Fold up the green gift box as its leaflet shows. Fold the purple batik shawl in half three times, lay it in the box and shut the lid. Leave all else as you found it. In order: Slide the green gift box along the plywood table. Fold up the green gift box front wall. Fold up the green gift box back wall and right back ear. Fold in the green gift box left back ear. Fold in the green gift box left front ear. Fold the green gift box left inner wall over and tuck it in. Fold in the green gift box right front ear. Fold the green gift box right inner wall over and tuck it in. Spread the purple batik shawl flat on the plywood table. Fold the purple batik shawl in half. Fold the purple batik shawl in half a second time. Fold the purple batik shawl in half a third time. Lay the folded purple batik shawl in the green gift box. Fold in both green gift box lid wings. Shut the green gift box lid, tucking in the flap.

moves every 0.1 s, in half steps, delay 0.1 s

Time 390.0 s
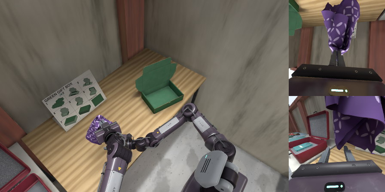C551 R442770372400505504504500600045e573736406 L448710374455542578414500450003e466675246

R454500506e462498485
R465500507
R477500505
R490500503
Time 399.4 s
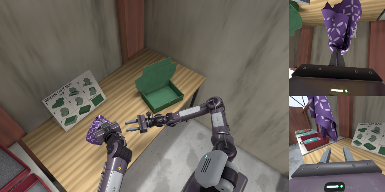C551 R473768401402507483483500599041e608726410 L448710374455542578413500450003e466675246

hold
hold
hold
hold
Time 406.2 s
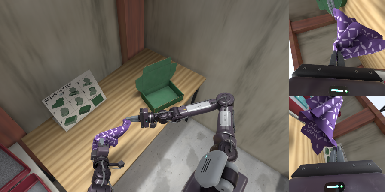C551 R477741398400508497491406534002e619715408 L449721355483534593472589463003e461704215

R520474487535490501500 L510514486508498469500
R520474487533490502500 L510514486506498469500
R520476487533490504500 L512516486506500469500
R518474483533490504500 L514516488506500469500
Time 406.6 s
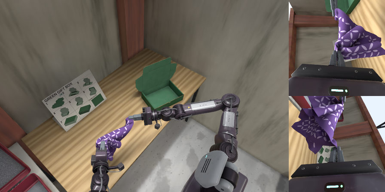C551 R481735396401509491491401508002e624714406 L451724352490532594495594468003e462708211

R518474483533490504500 L512516488506498469500
R518472483535490503500 L513516490504498469500
R520472483535490505500 L515518490504500467500
R520474481533490506500 L516518488504500467500
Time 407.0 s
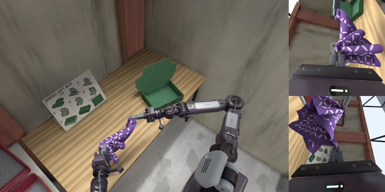C551 R485729392401509486494402481002e629715404 L454728350496530595518594472003e463712208

R520474481531490506500 L514518488504500467500
R520474481533490506500 L514518488502500469500
R520474481533490506500 L517518490502500469500
R519474479531490508500 L517520490502498467500
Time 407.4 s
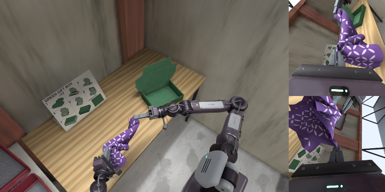C551 R489723388402509481501410457002e633716402 L457731347503527596541587474003e465715205

R519474479531490508500 L517520490500500468500
R519474479531490508500 L517520490500500470500
R519474479531490508500 L517520490500500470500
R519474477531490508500 L519522489500502468500
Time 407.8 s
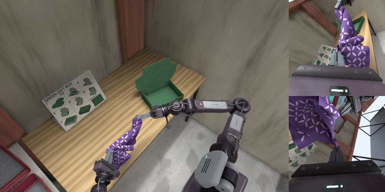C551 R493717384403508476509423437002e636717400 L460736346509525596561575475003e466717203

R519476477531490508500 L519520491498502468500
R519474477529492508500 L517520492498500470500
R519474477530490510500 L519522491498500470500
R519476475530490510500 L519522491498500470500
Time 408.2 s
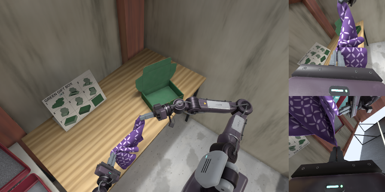C551 R497711380405509471519441421002e639718399 L464740344516523596577558474003e467719202

R517476475528490510500 L519522491496500472500
R517476475528492510500 L521522493496502472500
R517476475528492510500 L521522493496502470500
R517476475528490510500 L519522493496502470500
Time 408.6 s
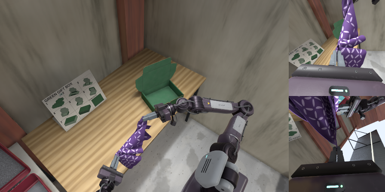C551 R501705375406508466528462412002e640718398 L468745342521521595588538472003e468720201

R517476473528490510500 L519520493496502472500
R517476473526492511500 L520520495494502475500
R515478474526492511500e502500498 L522522495494502475500e497496505
R515478474526492511500e500498500 L522522495494502473500
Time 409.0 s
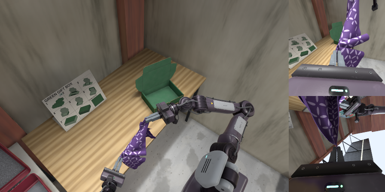C551 R504699368408508461538486408002e641718397 L473750341528519594594515469003e467720202

R513480474523492509500 L520520495495500477500
R510488484515494506500 L513514494496500486500
hold
hold
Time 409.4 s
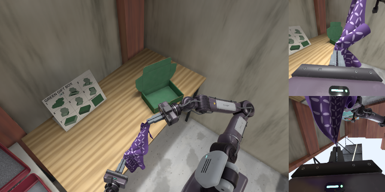C551 R506696364410509458542500409002e641718397 L476753341531517594595501469003e467721202

L500502500500500500500
R502500498
hold
hold
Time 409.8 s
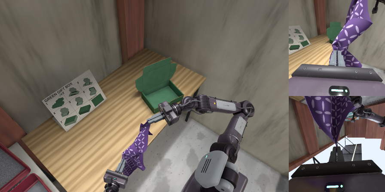C551 R506696365410509458542500409002e641718397 L476753341531517594595500469003e467721202

hold
L502502498500500500540
L502502498500500500540
L502500498500500500540
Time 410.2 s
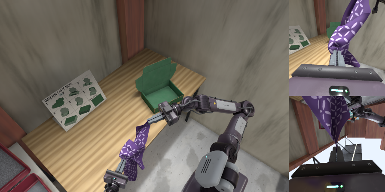C551 R506696364410509458542501409002e641718397 L476753341531517594595500469003e467721202

L502500500500500500540
L502500500500500500540
L502502498500500500531
hold
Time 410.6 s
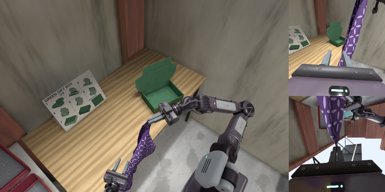C551 R506696365410509458542500409002e641718397 L476753341531517594595500469043e467721202

hold
L502500500
hold
L502502498
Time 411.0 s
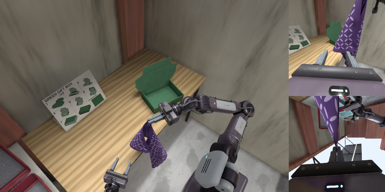C551 R506696365410509458542500409002e641718397 L476753341531517594595500469060e467721202

L501508494
L501514492
L499518490500502500500
L498522488
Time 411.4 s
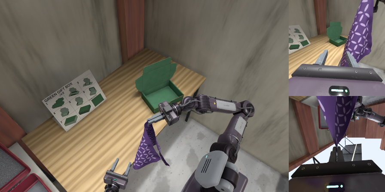C551 R506696365410509458542501409002e641718397 L476754340531517594595500469060e467721202

L498524488500502500500
L498522488500502500500
L498522488
L500522488500502500500
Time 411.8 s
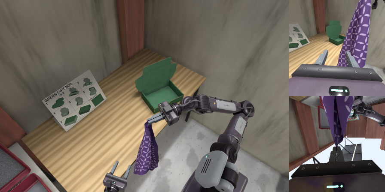C551 R506696365410509458542500409002e641718397 L475759338532517593594500467060e468722201

L500518488
L499514490500502500500
hold
L502504498
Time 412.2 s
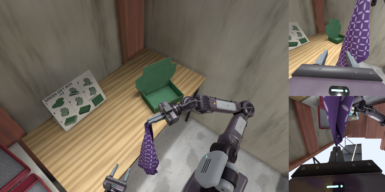C551 R506696364410509458542500409002e641718397 L475763335534517593594500466060e468722201

L502502500
hold
hold
hold
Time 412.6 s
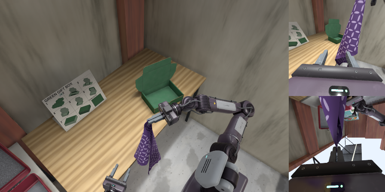C551 R506696365410509458542500409002e641718397 L475763335534517592594500466060e468722201

hold
hold
hold
hold
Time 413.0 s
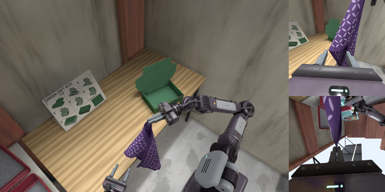C551 R506696365410509458542500409002e641718397 L475763335534517592594500466060e468722201

hold
hold
hold
hold
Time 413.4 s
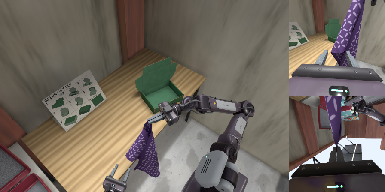C551 R506696364410509458542500409002e641718397 L475763335534517592594500466060e468722201

hold
hold
hold
hold
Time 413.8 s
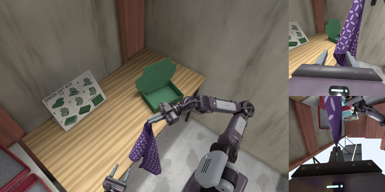C551 R506696365410509458542500409002e641718397 L475763335534517592594500466060e468722201

hold
hold
hold
hold
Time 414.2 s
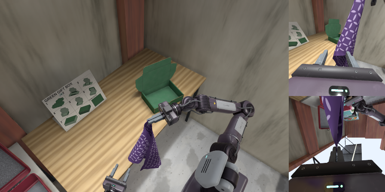C551 R506696365410509458542500409002e641718397 L475763335534517592594500466060e468722201

hold
hold
hold
hold
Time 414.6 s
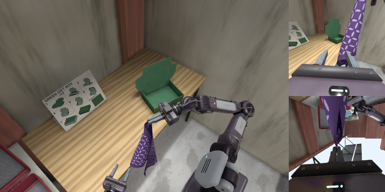C551 R506696365410509458542500409002e641718397 L475763335534517592594500466060e468722201

hold
hold
hold
hold
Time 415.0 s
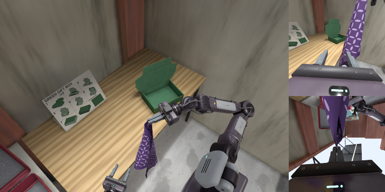C551 R506696365410509458542500409002e641718397 L475763335534517592594500466060e468722201

hold
hold
hold
hold
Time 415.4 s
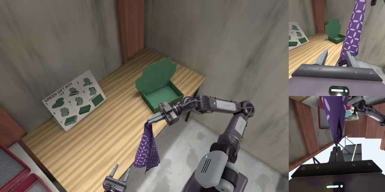C551 R506696365410509458542500409002e641718397 L475763335534517592594500466060e468722201

hold
hold
hold
hold
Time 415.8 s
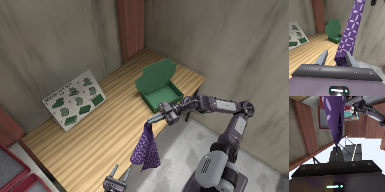C551 R506696365410509458542500409002e641718397 L475763335534517592594500466060e468722201

hold
hold
hold
hold
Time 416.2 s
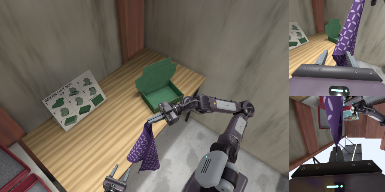C551 R506696365410509458542500409002e641718397 L475763335534517592594500466060e468722201

hold
hold
hold
hold
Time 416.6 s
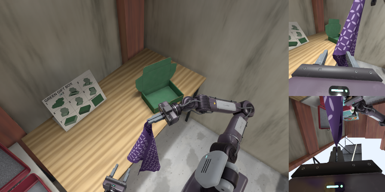C551 R506696365410509458542500409002e641718397 L475763335534517592594500466060e468722201

hold
hold
hold
hold
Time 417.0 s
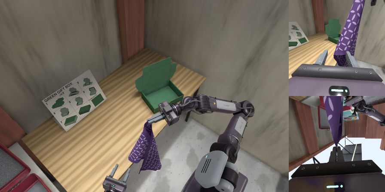C551 R506696365410509458542500409002e641718397 L475763335534517592594500466060e468722201

hold
hold
hold
hold
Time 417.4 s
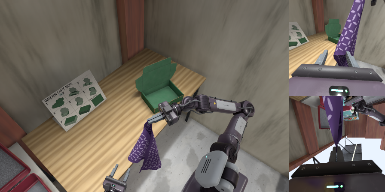C551 R506696364410509458542500409002e641718397 L475763335534517592594500466060e468722201

hold
hold
hold
hold
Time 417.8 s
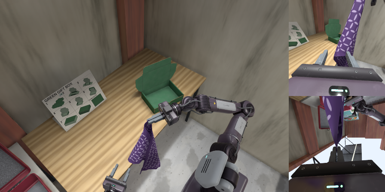C551 R506696365410509458542500409002e641718397 L475763335534517592594500466060e468722201

hold
hold
hold
hold
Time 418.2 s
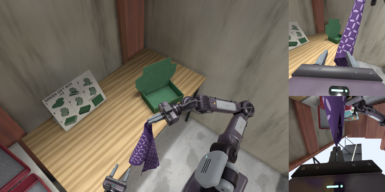C551 R506696365410509458542500409002e641718397 L475763335534517592594500466060e468722201

hold
hold
hold
hold
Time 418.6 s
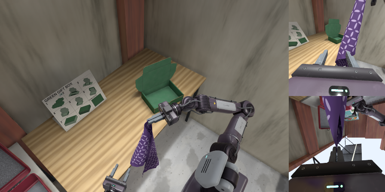C551 R506696364410509458542500409002e641718397 L475763335534517592594500466060e468722201

hold
hold
hold
hold
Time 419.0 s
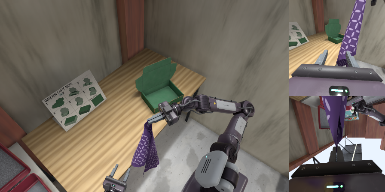C551 R506696365410509458542500409002e641718397 L475763335534517592594500466060e468722201

hold
hold
hold
hold
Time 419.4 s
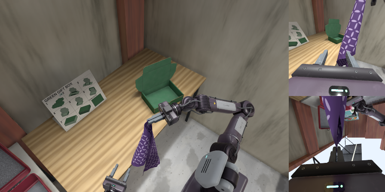C551 R506696364410509458542500409002e641718397 L475763335534517592594500466060e468722201

hold
hold
hold
hold
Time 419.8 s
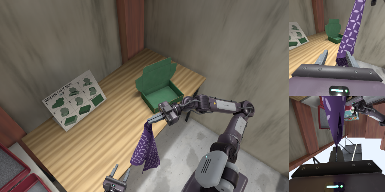C551 R506696364410509458542500409002e641718397 L475763335534517592594500466060e468722201

hold
hold
hold
hold
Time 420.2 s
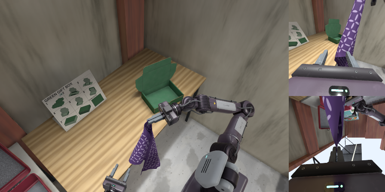C551 R506696365410509458542500409002e641718397 L475763335534517592594500466060e468722201

hold
hold
hold
hold
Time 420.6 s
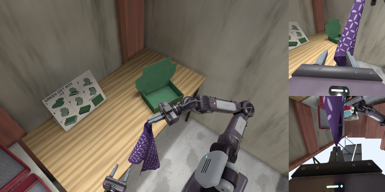C551 R506696365410509458542500409002e641718397 L475763335534517592594500466060e468722201

hold
hold
hold
hold
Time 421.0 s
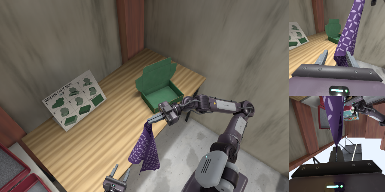C551 R506696365410509458542500409002e641718397 L475763335534517592594500466060e468722201

hold
hold
hold
hold
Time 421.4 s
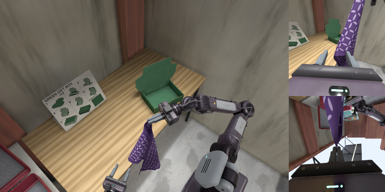C551 R506696365410509458542500409002e641718397 L475763335534517592594500466060e468722201

hold
hold
hold
hold
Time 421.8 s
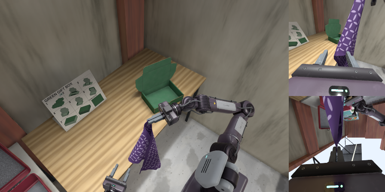C551 R506696365410509458542500409002e641718397 L475763335534517592594500466060e468722201

hold
hold
hold
hold
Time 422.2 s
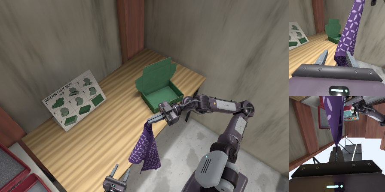C551 R506696365410509458542500409002e641718397 L475763335534517592594500466060e468722201

hold
hold
hold
hold
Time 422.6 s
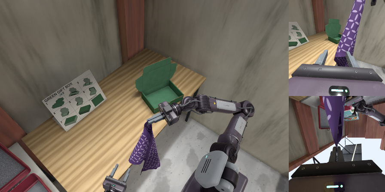C551 R506696365410509458542500409002e641718397 L475763335534517592594500466060e468722201

hold
hold
hold
hold
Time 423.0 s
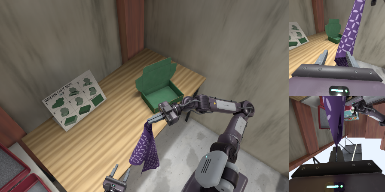C551 R506696364410509458542500409002e641718397 L475763335534517592594500466060e468722201

hold
hold
hold
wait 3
Le504506497
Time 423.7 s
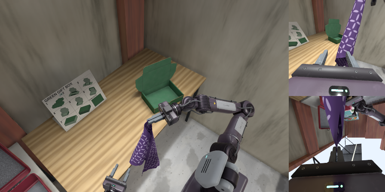C551 R506696364410509458542500409002e641718397 L475763335534517592594500466060e468722201

hold
Re498498500 Le503512495
hold
hold
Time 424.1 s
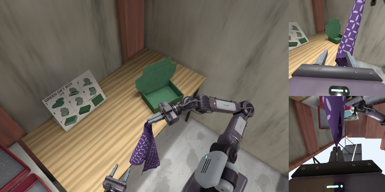C551 R506695365410509458542500409002e641718397 L475763335534517592594500466060e469724200

Re500498500 Le504510497
hold
hold
Le504508499
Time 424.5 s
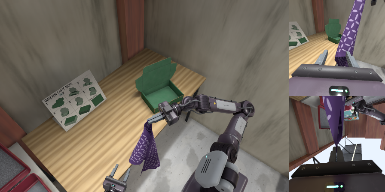C551 R506696364410509458542501409002e641718397 L475763335534517592594500466060e469726200

hold
Le504506499
Le504508499
Le506512499
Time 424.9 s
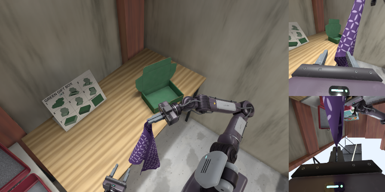C551 R506695365410509458542501409002e641718397 L475763335534517592594500466060e469727199

hold
Le506512497
hold
Le504514499
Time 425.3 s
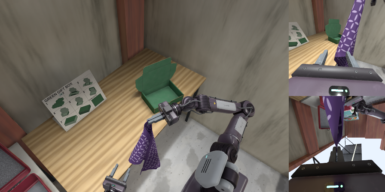C551 R506696364410509458542501409002e641718397 L475763335534517592594500466060e470729199

Le506518497
hold
Le506518497
Le508526499
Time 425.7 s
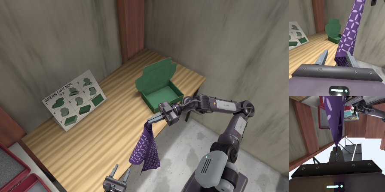C551 R506696364410509458542500409002e641718397 L475763335534517592594500466060e471732198

Le510530499
Le510530499
Le512536500
Le514542502
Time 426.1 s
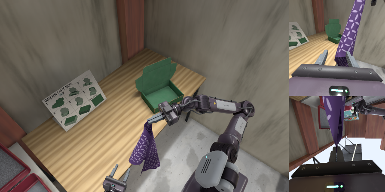C551 R506696364410509458542500409002e641718397 L475763335534517592594500466060e473738198

Le519550503
Le521556507
Le522560513
L504500499498500500460e522560515
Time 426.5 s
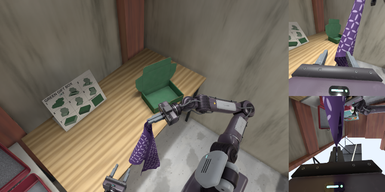C551 R506696364410509458542501409002e641718397 L475763335534517593594500466060e477749198

L510486499500498500460e517538510
L518466498502496500460e512512498
L522452497502496500463
L524448499502494500500
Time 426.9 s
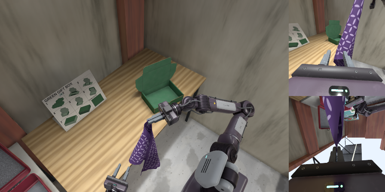C551 R506696365410509458542501409002e641718397 L477758335532517593595500468033e481757200

L526446500502494500500
L529442502502494500500
L529440504502492500500
L529440504504492499500
